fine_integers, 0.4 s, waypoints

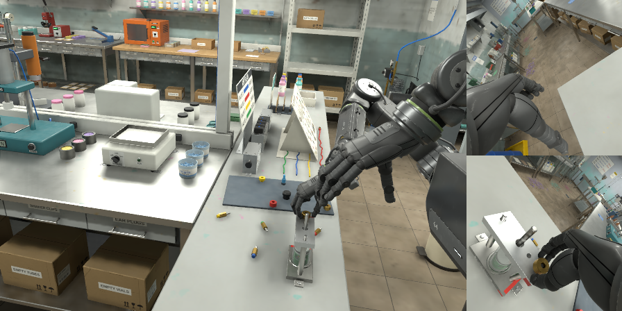R 449 -135 141, -2 -1 -100, 99 14 -2, 27, tips 13 19 105, 20 59 105, 5 59 106, -8 36 47, -18 35 42. L 486 299 455, 0 0 -100, -100 0 0, 81, tips 13 10 103, 18 -89 104, 3 -90 105, -11 -90 102, -24 -88 86. Base. Camera 665 771 719, 0 -91 -41, -100 -3 5
44927,-13460,14116,-20576,-23644,254,2749,1345,1912,10472,1954,5911,10510,473,5931,10563,-757,3556,4733,-1820,3516,4243,48639,29880,45477,22197,-22205,-27,8060,1265,1035,10330,1774,-8904,10425,334,-8954,10525,-1054,-9011,10210,-2366,-8788,8574,0,0,0

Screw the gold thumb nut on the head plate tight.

44987,-13634,14179,-8516,-30218,10,1683,1245,2506,10472,1961,5497,10610,558,5545,10572,-854,3338,5545,-1722,3316,5053,48563,29962,45504,22205,-22208,-23,8060,1265,1035,10330,1774,-8904,10425,334,-8954,10525,-1053,-9011,10210,-2366,-8788,8574,3,-7,-1
